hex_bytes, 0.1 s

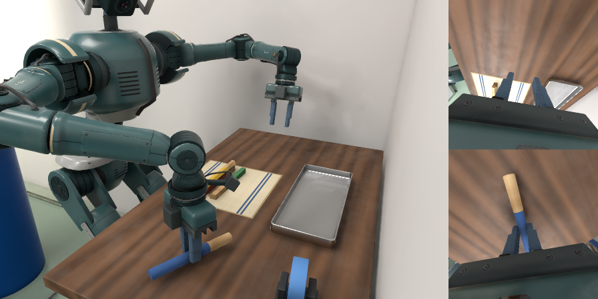R -63 426 496, 0 100 0, 59 0 -81, 17. L 183 337 1012, -11 97 -23, 90 -1 -44, 40. Base. Camera 460, 0 39 92, 100 0 0

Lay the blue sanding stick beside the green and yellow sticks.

8BC7817367FD8057A3FFF800800800800800800A3B800800800
